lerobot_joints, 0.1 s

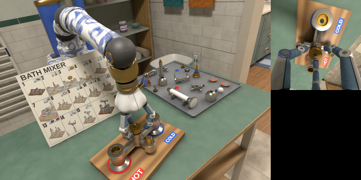R joints 10 70 24 39 -22 75 10, 700 -19 109, -2 2 -100, 100 -9 -2, 50, tips 0 -32 146, 29 16 146, -28 17 146. Torso joints 595. Base. Camera 1070 -211 498, -74 43 -52, 56 82 -13
{"j1.pos": 10.0, "j2.pos": 69.9, "j3.pos": 24.0, "j4.pos": 39.4, "j5.pos": -21.8, "j6.pos": 74.8, "j7.pos": 10.2, "grip.pos": 35, "thumb_x.pos": 0.0, "thumb_y.pos": -32.3, "thumb_z.pos": 146.0, "index_x.pos": 28.9, "index_y.pos": 16.5, "index_z.pos": 146.5, "middle_x.pos": -28.4, "middle_y.pos": 16.6, "middle_z.pos": 146.3, "t1.pos": 594.5, "forward.pos": 0.0, "left.pos": 0.0, "turn_left.pos": 0.0}

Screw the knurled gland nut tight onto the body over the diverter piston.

{"j1.pos": 10.8, "j2.pos": 70.4, "j3.pos": 27.1, "j4.pos": 39.4, "j5.pos": -25.3, "j6.pos": 75.3, "j7.pos": -15.6, "grip.pos": 35, "thumb_x.pos": 0.0, "thumb_y.pos": -31.8, "thumb_z.pos": 146.0, "index_x.pos": 28.6, "index_y.pos": 16.3, "index_z.pos": 146.4, "middle_x.pos": -28.5, "middle_y.pos": 16.6, "middle_z.pos": 146.2, "t1.pos": 594.6, "forward.pos": 0.0, "left.pos": 0.0, "turn_left.pos": 0.0}
